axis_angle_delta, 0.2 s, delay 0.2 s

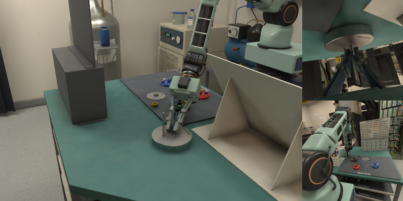R 695 217 50, 64 56 -53, -66 75 -1, 10. Base. Camera 1084 847 470, -40 -82 -41, -90 44 0

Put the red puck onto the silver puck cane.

position: -1.9 -1.8 1.7; rotation: 0.21 0.42 -0.88 0.1; gripper: 2.7
base: 0.0 0.0 0.0
